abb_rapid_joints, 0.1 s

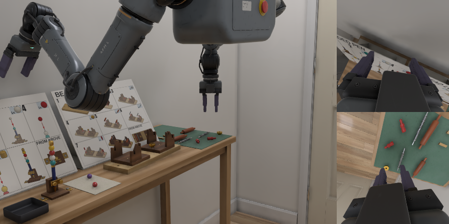R joints 78 81 -111 111 -60 -13 -4, 325 -450 127, 0 0 -100, 86 50 0, 38. L joints 29 13 -11 104 6 -104 16, 614 291 344, 48 21 -85, 26 -96 -8, 94. Torso joints 625. Base. Camera -584 1007 464, 61 -77 -20, -79 -61 -2
T_ROB_R: MoveAbsJ [78.0,81.4,-110.8,111.2,-59.6,-12.7,-3.5], vmax, fine, tool0;
T_ROB_R: g_MoveTo 37.8;
T_ROB_L: MoveAbsJ [29.2,13.3,-10.6,104.4,5.7,-104.0,16.0], vmax, fine, tool0;
T_ROB_L: g_MoveTo 94.0;
Set_torso [625.0];
Set_base [0.0,0.0,0.0];

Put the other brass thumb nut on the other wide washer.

T_ROB_R: MoveAbsJ [75.6,82.4,-112.0,105.9,-55.2,-11.1,-18.6], vmax, fine, tool0;
T_ROB_L: MoveAbsJ [29.2,13.4,-10.7,104.4,5.7,-104.0,16.0], vmax, fine, tool0;
Set_base [0.1,0.0,0.0];
